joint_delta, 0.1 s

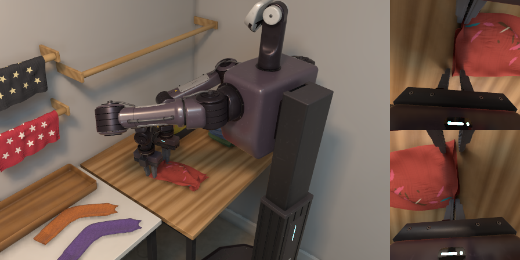R joints 78 -16 -112 54 -67 5 48, 443 132 815, -5 4 -100, 91 41 -3, 3. L joints 83 56 -117 106 -56 -7 71, 399 243 814, -2 -11 -99, -91 -41 6, 24. Torso joints 770. Base. Camera -626 895 1822, 63 -55 -54, -64 -77 3

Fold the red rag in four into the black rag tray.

R498500499499501500500497 L498498499497501504499499 B500500500
